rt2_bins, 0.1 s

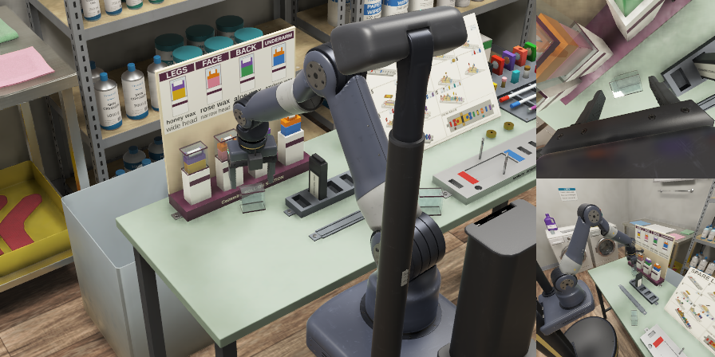R 573 20 86, 16 -6 -98, -37 -93 0, 80. Base. Camera -764 875 1245, 67 -45 -59, -57 -82 -2

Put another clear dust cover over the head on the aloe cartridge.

0 128 128 122 128 128 128 68 128 128 128
